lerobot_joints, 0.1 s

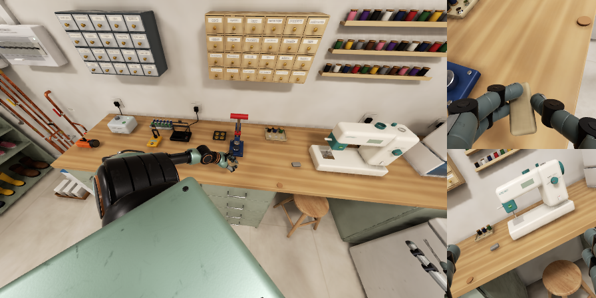R joints 5 27 88 100 -40 38, 627 -260 1170, 78 61 -15, 52 -77 -38, 126, tips 0 -75 146, 12 74 147, -12 74 147. L joints -25 54 100 57 -25 64, 477 439 1027, 70 -15 -69, -40 -89 -21, 13, tips 0 18 145, 12 -7 146, -12 -19 146. Torso joints 945. Camera 102 64 1707, 42 54 -73, 79 -62 0
{"right_j1.pos": 5.2, "right_j2.pos": 27.2, "right_j3.pos": 88.1, "right_j4.pos": 99.7, "right_j5.pos": -40.3, "right_j6.pos": 38.0, "right_grip.pos": 100, "right_thumb_x.pos": 0.0, "right_thumb_y.pos": -74.9, "right_thumb_z.pos": 145.6, "right_index_x.pos": 11.5, "right_index_y.pos": 73.6, "right_index_z.pos": 146.7, "right_middle_x.pos": -11.5, "right_middle_y.pos": 73.6, "right_middle_z.pos": 146.7, "left_j1.pos": -24.8, "left_j2.pos": 53.5, "left_j3.pos": 100.0, "left_j4.pos": 56.8, "left_j5.pos": -25.4, "left_j6.pos": 64.4, "left_grip.pos": 11, "left_thumb_x.pos": 0.0, "left_thumb_y.pos": 17.9, "left_thumb_z.pos": 144.9, "left_index_x.pos": 11.5, "left_index_y.pos": -6.6, "left_index_z.pos": 146.4, "left_middle_x.pos": -11.5, "left_middle_y.pos": -18.5, "left_middle_z.pos": 146.3, "t1.pos": 944.9}

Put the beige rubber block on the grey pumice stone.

{"right_j1.pos": 5.1, "right_j2.pos": 27.2, "right_j3.pos": 88.2, "right_j4.pos": 99.8, "right_j5.pos": -40.3, "right_j6.pos": 37.9, "right_grip.pos": 100, "right_thumb_x.pos": 0.0, "right_thumb_y.pos": -74.9, "right_thumb_z.pos": 145.6, "right_index_x.pos": 11.5, "right_index_y.pos": 73.6, "right_index_z.pos": 146.8, "right_middle_x.pos": -11.5, "right_middle_y.pos": 73.6, "right_middle_z.pos": 146.8, "left_j1.pos": -15.9, "left_j2.pos": 48.7, "left_j3.pos": 102.1, "left_j4.pos": 50.2, "left_j5.pos": -36.2, "left_j6.pos": 68.2, "left_grip.pos": 0, "left_thumb_x.pos": 0.0, "left_thumb_y.pos": 12.6, "left_thumb_z.pos": 142.9, "left_index_x.pos": 11.5, "left_index_y.pos": -6.9, "left_index_z.pos": 146.6, "left_middle_x.pos": -11.5, "left_middle_y.pos": -10.9, "left_middle_z.pos": 144.2, "t1.pos": 945.0}
